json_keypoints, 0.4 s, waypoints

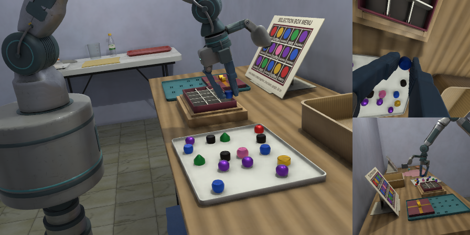R 525 -325 110, 21 -8 -97, 92 -32 23, 24. Base. Camera -7 -1086 376, 39 86 -33, 89 -44 -11
{"arm": {"points": [499.0, -315.4, 227.1, 504.4, -317.8, 105.2, 545.1, -331.9, 115.3]}, "base": [0.0, 0.0, 0.000]}

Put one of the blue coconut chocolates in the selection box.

{"arm": {"points": [557.6, -185.7, 226.0, 565.0, -188.1, 104.6, 602.4, -201.0, 113.9]}, "base": [0.0, 0.2, 0.000]}
